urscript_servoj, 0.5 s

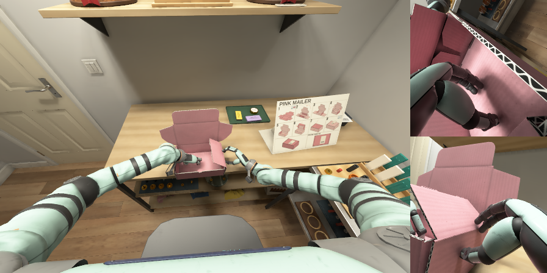R joints 30 49 -76 83 50 41 20, 437 -132 74, 29 80 -53, 79 11 61, 41, tips 12 14 105, 18 70 105, 3 64 105. L joints 39 31 -63 82 74 -44 -34, 440 42 17, 28 1 -96, -5 100 0, 46, tips 12 -10 104, 18 -68 106, 3 -69 105. Torso joints 400. Base. Head -4 49. Camera 71 -4 678, 64 -4 -77, -6 -100 0
servoj([0.5214, 0.8588, -1.3264, 1.4454, 0.8656, 0.7208, 0.3452]) # right
rq_move(126) # right
set_thumb([0.012, 0.014, 0.105]) # right
set_index([0.018, 0.070, 0.105]) # right
set_middle([0.003, 0.064, 0.105]) # right
servoj([0.6853, 0.5329, -1.0980, 1.4274, 1.2872, -0.7713, -0.5900]) # left
rq_move(109) # left
set_thumb([0.012, -0.010, 0.104]) # left
set_index([0.018, -0.068, 0.106]) # left
set_middle([0.003, -0.069, 0.105]) # left
set_torso([0.400])
set_base([0.000, 0.000, 0.0000])
set_head([-0.0624, 0.8616])

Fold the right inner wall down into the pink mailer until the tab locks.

servoj([0.6313, 0.8219, -1.4424, 1.2873, 0.5128, 0.9763, 0.3773]) # right
rq_move(81) # right
set_thumb([0.013, 0.005, 0.104]) # right
set_index([0.018, 0.072, 0.106]) # right
set_middle([0.004, 0.073, 0.105]) # right
servoj([0.6882, 0.5127, -1.1110, 1.3941, 1.2706, -0.7794, -0.5876]) # left
rq_move(94) # left
set_index([0.022, -0.078, 0.106]) # left
set_base([0.000, 0.000, -0.0002])
set_head([-0.0597, 0.8615])
